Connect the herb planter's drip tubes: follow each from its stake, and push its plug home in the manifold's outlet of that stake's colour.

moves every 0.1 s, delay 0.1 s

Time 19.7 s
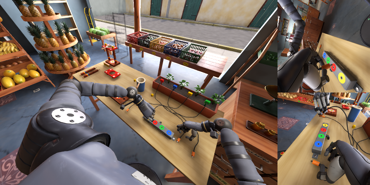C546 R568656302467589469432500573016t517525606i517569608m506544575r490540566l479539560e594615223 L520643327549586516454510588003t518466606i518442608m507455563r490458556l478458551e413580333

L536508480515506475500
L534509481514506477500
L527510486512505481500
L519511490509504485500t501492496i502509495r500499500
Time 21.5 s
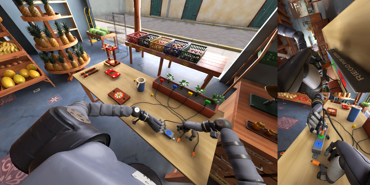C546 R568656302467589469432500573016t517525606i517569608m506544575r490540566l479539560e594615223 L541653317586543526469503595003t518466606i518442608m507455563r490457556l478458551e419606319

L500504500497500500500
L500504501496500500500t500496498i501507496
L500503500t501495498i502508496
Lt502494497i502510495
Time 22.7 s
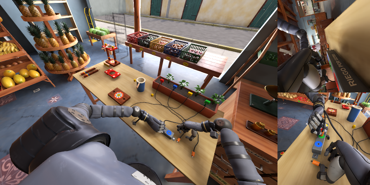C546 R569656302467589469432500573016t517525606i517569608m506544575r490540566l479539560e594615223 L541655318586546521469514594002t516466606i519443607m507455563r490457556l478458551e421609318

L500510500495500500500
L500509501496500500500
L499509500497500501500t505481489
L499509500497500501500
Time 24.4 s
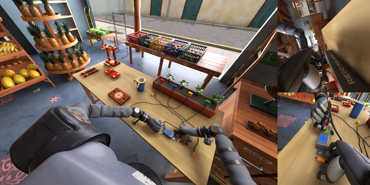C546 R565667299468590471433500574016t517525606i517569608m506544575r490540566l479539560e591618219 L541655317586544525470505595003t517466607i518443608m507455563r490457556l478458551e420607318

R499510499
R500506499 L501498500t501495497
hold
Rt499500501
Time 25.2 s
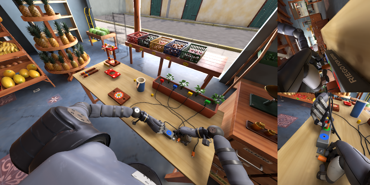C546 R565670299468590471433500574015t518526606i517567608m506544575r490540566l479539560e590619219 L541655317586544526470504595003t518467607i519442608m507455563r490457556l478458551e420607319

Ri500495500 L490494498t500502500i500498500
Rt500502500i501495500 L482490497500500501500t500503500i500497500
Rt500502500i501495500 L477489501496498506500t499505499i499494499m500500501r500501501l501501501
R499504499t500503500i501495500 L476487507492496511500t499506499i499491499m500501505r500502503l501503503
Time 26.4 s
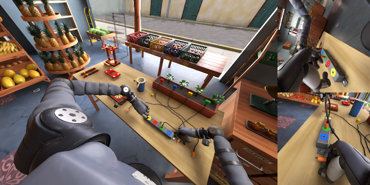C546 R565670298466590471435500576002t518534606i518557607m507544571r490540563l479539557e589619219 L505643335536593509442515580016t517475606i517431607m507457574r490460564l478460558e406575330

R498483480504500495500t501510495i502490495m500500497r500500497l500500498 L470508541484492523500l501501501
R495480478505500492500t501508496i502491496m500500497r500500497l500500498 L470509542484492523500
R492482482509501488500t501510496i502490495m500500497l500500498 L470510542484492523500
R489487487512502483500t501511495i502488494m500500497r500501497l500501498 L470512540485492522500
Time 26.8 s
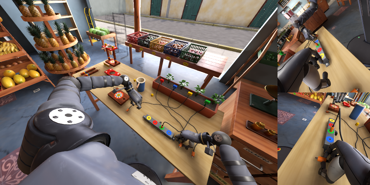C546 R563663290476595478436501576002t518534606i519558608m507544567r490540559l479540554e592620207 L490646353503599487428512568016t517475606i517431607m507457574r490460566l479461560e412576334

R486489488514502480500t501512494i502487493m500500497l500501498 L476516530487493520500
R484489488516502479500 L482520518489495517500
R483490491517502478500t501511495i502489494m500501498r500501499l500501499 L489521506492496513500
R481491496517502477500t501512494i502488493l500501499 L494520499495497509500
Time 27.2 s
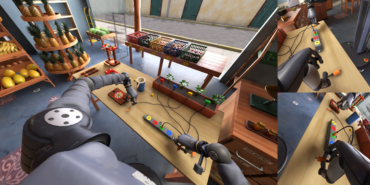C546 R558658285506600501439503579002t518534606i519557608m507544564r490541557l478541552e592620193 L479653363479592467419503559016t517475606i517431607m507457574r490460566l479461560e426581339

R472490509517502477500t501510495i502489494r499501499e468520499 L497513498
R462489524517502477500t501511494i502488493r499501499e455526515
R458489534517503477500t501512494r499502499 L500501500500500500500
R458490539516503477500
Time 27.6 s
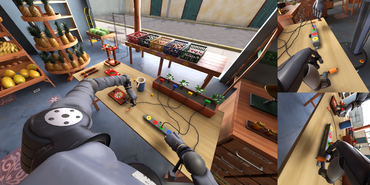C546 R546653293540588525443503582003t518534606i518557608m507545563r490542556l478542551e579627192 L478657363474589463418500557016t517475606i517431607m507457574r490460566l479461560e431584340

R463491541516502478500r500501500
R469491543516502479500
R478492543514502481500
R485494542512501484500
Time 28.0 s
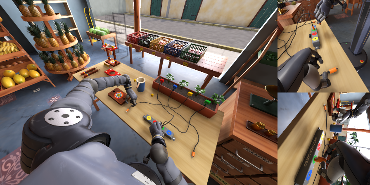C546 R531648312566563540447501585003t518534606i518557608m507545563r490543556l478542551e558634206 L478657362474589463418500557016t517475606i517431607m507457574r490460566l479461560e431584340

R492500535509500487500
R497506525506500491500
R502511515504500494500
R504513508503500497500t501510495i502489494
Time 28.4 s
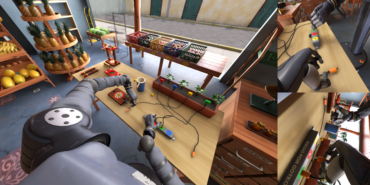C546 R529648325576546546448500586003t518534606i518557608m507545563r490543556l478542551e550633218 L478657362474589463418500557016t517475606i517431607m507457574r490460566l479461560e431584339

R504509503t501507497i502492496
R502503501t500505498i501494497
hold
Ri501493497
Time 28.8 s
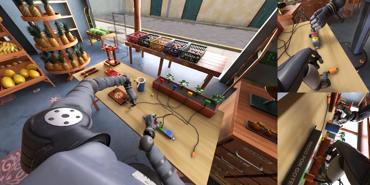C546 R530651327577544547448499586003t518533607i519558608m507545563r490543556l478542551e551633219 L478657362474589463418500557016t517475606i517431607m507457574r490460566l479461560e431584340

hold
R500500500501500500500
R500501500504500502500
R499502501507500505500
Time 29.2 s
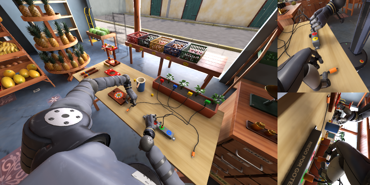C546 R530651327577543547448498586003t518533607i519558609m507545563r490543556l478542551e551633219 L478657362474589463418500557016t517475606i517431607m507457574r490460566l479461560e431584340

R500502501506500504500
R500503500e504500500
R500503499
R500503500
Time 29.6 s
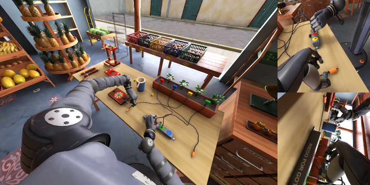C546 R529652328575543550449490585003t518533607i519558609m507545563r490543556l478542551e552633217 L478657362474589463418500557016t517475606i517431607m507457574r490460566l479461560e431584340

R500504500
R500504500501500501500
R501504500502500503500
R501505499503500503500
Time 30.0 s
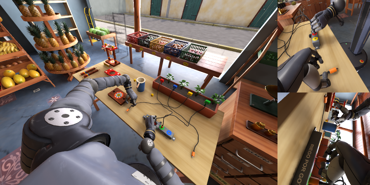C546 R529653328574544551449488585003t517533607i519558609m507545563r490543556l478542551e552633217 L478657362474589463418500557016t517475606i517431607m507457574r490460566l479461560e431584340

Rt502507497i501492496
Rt502508496i501491494
Rt503509496i502489494
Rt502510495i502489493
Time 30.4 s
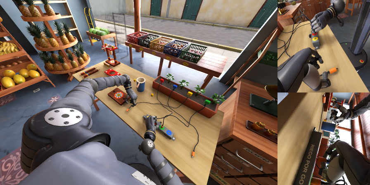C546 R529654328573544552449485585003t517534606i518558608m507545563r490543556l478542551e552633216 L478657363474589463418500557016t517475606i517431607m507457574r490460566l479461560e431584340

Rt502512494i502488493
Rt503514493i503485492
R501504500501500502500t503519489i504482488
R501506500502500503500i504481488
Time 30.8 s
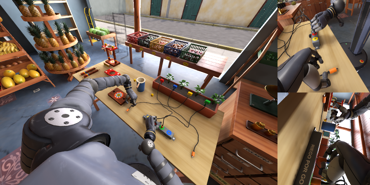C546 R529654328573544552449485585003t517534606i518557608m507545563r490543556l478542551e552633216 L478657363474589463418500557016t517475606i517431607m507457574r490460566l479461560e431584340

R500507500503500504500t504519489
R501508500503500504500
R501509500502500503500
R501508500502501503500
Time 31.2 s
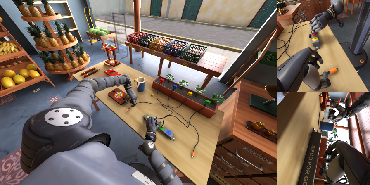C546 R530656328571546554450478584002t515534606i519557608m507545563r490543556l478542551e553633215 L478657363474589463418500557016t517475606i517431607m507457574r490460566l479461560e431584340

R501507499502501502500
R500508499501500502500
R500508499501500502500
R500508499501500502500
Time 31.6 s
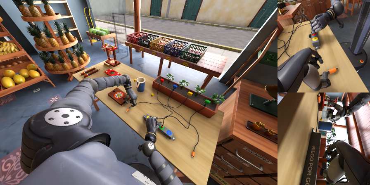C546 R530656328569546555451473583002t514534606i519557608m507545563r490543556l478542551e553633215 L478657363474589463418500557016t517475606i517431607m507457574r490460566l479461560e431584340

hold
R501508499500500501500t508519488
hold
hold
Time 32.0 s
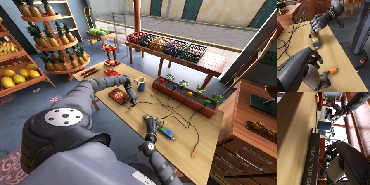C546 R530656328568547556452471583002t513534606i519557608m507545563r490543556l478542551e553633214 L478657363474589463418500557016t517475606i517431607m507457574r490460566l479461560e431584340

R500506500496500496500t508517490i503483490 L497509496501500499500
R500503500493500492500t508514493i502487493 L494518491502499499500
R500501500492500491500t508511494i502489494 L493520491501499499500
R500500500492499492500t507509495i501491495 L494517494501499499500
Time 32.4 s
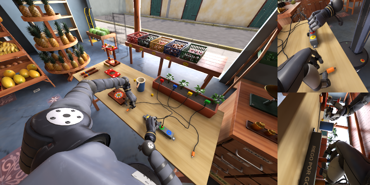C546 R530656328572545553450480584002t516534607i521557608m507545563r490543556l478542551e552633215 L477662360475590465417500556016t517475606i517431607m507457574r490460566l479461560e429585339

R500500500494499494500t505508496i499492496 L497514496
R500499500497500496500t503507496i499493496 L499512498
Rt502506497i500493497 L500511498
Rt501506497i500494497 L499510499
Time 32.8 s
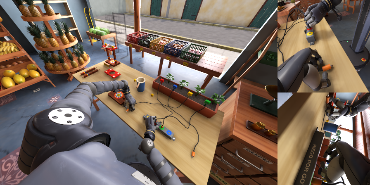C546 R530655327575543550448490585003t519533607i518557608m507545563r490543556l478542551e551633216 L475669358476591465417500556016t517475606i517431607m507457574r490460566l479461560e429588337

Ri501494498 L499506499
Rt501506497i501495498
R500500500
Rt501505497 Lt499501501i499500501
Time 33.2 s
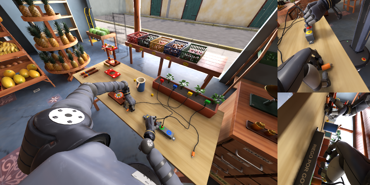C546 R530655328575543550448490585003t519533607i518558608m507545563r490543556l478542551e551633217 L475670358476591465417500556015t518474606i517431607m507457574r490460566l479461560e429589337

Rt501504498i501496498 Lt500496501i500503501
R499500500t500501499i500498499 L500503499498500501500i500504501
R498499499t500499500i500501500 L499503499497500502500i501505500
R493494494t500498500i499502500 Lt499497500i500505500
R488488488499500501500t500496501i499503500 L499503499499500501500i500505500
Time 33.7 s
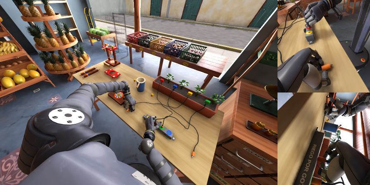C546 R529655327575543550449490585004t519532607i518559609m507545563r490543556l478542551e551633217 L475670358475590463417500556011t518472606i518435607m507457574r490460566l479461560e430589337

R491482481495499505500t500495500i500504499e501502490 L499503499t499498500
R498478476490497510500t499493499i499509499m500499505r500498503l500498504e509501488 Lt499497500i500504500
R506474471485496515500t499496499m500498507r500497504l500499503e515501487 Lt499497501i500504501
R513472466482495517500m500498508r500499505l501498506 Lt499496501i500504501
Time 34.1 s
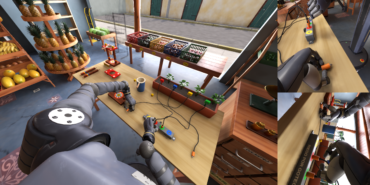C546 R526648319570553548447492585012t518527607i518564608m507544564r490543557l478541551e552634212 L475670358475589463417500556007t518469606i518439607m507457574r490460566l479461560e431589338

R522475466480493518500t499500500m500500506r500499503l501500503 Lt499501500i500500501
R531480468480493519500m500501504l500500503 Lt500497498i501503498m500500499r500500499l500500499
R539486471480494520500r500500502l500500502 Lt500492496i501507496m500500497r500500497l500500497
R544491474479494520500r500500502 L499501500500501500500t501488495i502510495l501500497
